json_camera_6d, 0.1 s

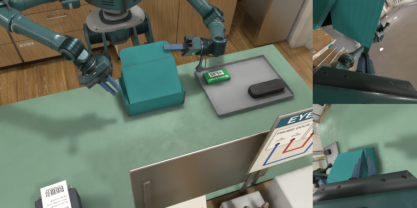R -147 -50 1045, 59 60 54, -79 56 24, 14. L 37 -213 1110, -98 6 -18, 17 -7 -98, 2. Base. Camera 926, 0 -61 -79
{"right": {"position": [-0.147, -0.050, 1.045], "rotation": [0.160, 0.566, -0.809, -0.791, 0.563, 0.238], "gripper": 0.014}, "left": {"position": [0.037, -0.213, 1.110], "rotation": [0.072, 0.996, -0.054, 0.174, -0.066, -0.983], "gripper": 0.002}, "base": [0.000, 0.000, 0.000]}

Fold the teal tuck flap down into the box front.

{"right": {"position": [-0.132, -0.030, 1.041], "rotation": [0.202, 0.651, -0.732, -0.736, 0.594, 0.326], "gripper": 0.014}, "left": {"position": [0.034, -0.209, 1.137], "rotation": [0.085, 0.977, -0.194, 0.137, -0.204, -0.969], "gripper": 0.000}, "base": [0.000, 0.000, 0.000]}
